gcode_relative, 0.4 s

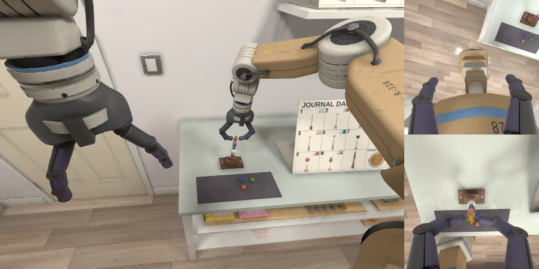R 477 -341 148, 0 0 -100, -38 -92 0, 21, tips 0 -19 130, 0 19 131. L 283 23 384, 0 0 -100, 0 -100 0, 126, tips 0 75 146, 0 -74 147. Base. Camera 95 -35 607, 68 -29 -67, -40 -92 0

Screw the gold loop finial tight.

T1 G91 G1 X1.1 Y1.0 Z-0.4 A-0.3 B-0.3 C43.8 S10.1
T1 M100 (thumb) 0.0 5.9 0.0
T1 M100 (index) 0.0 -4.7 0.1
T2 G91 G1 X0.1 Y0.3 Z0.0
